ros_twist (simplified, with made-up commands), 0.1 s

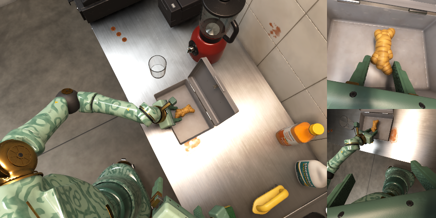R 386 -26 448, 21 38 -90, 43 -87 -26, 110. L 539 224 42, 60 -10 -79, -14 -99 2, 43. Camera 388 53 1042, 11 21 -97, 89 -46 0

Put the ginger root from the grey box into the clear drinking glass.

right_twist: {linear: {x: 0.000, y: 0.000, z: 0.000}, angular: {x: 0.00, y: 0.00, z: 0.00}}
right_gripper: {position: 0.110}
left_twist: {linear: {x: -0.002, y: -0.005, z: 0.156}, angular: {x: 0.00, y: 0.00, z: 0.00}}
left_gripper: {position: 0.039}
